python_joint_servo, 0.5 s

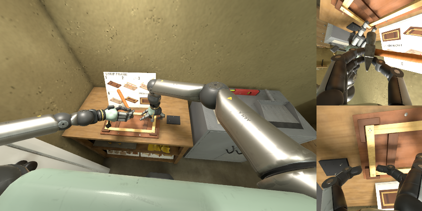R joints 79 -5 -105 61 -72 -3 67, 536 64 87, 0 0 -100, 0 100 0, 31, tips 0 -25 129, 23 103 129, 0 24 131, -23 102 129. L joints 65 84 -103 123 -1 2 -22, 496 224 222, 57 -66 -49, 73 68 -8, 13, tips 0 13 144, 23 -18 145, 0 -18 145, -23 -31 147. Torso joints 865. Base. Head 5 52. Camera 131 11 765, 62 5 -79, 8 -100 0
right.servo_j([1.381, -0.089, -1.840, 1.061, -1.258, -0.048, 1.174])
right.gripper.move(0.031)
right.move_thumb(0.000, -0.025, 0.129)
right.move_index(0.023, 0.103, 0.129)
right.move_middle(0.000, 0.024, 0.131)
right.move_ring(-0.023, 0.102, 0.129)
left.servo_j([1.142, 1.465, -1.802, 2.153, -0.021, 0.038, -0.380])
left.gripper.move(0.013)
left.move_thumb(0.000, 0.013, 0.144)
left.move_index(0.023, -0.018, 0.145)
left.move_middle(0.000, -0.018, 0.145)
left.move_ring(-0.023, -0.031, 0.147)
torso.move(0.865)
base.move(0.000, 0.000, 0.000)
head.move(0.081, 0.901)

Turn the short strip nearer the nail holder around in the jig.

right.servo_j([1.363, -0.113, -1.851, 1.033, -1.240, -0.056, 1.161])
right.move_thumb(0.000, -0.026, 0.129)
right.move_middle(0.000, 0.024, 0.130)
left.servo_j([1.142, 1.466, -1.801, 2.154, -0.021, 0.038, -0.382])
left.gripper.move(0.000)
left.move_thumb(0.000, -0.006, 0.134)
left.move_index(0.023, -0.005, 0.141)
left.move_middle(0.000, -0.003, 0.140)
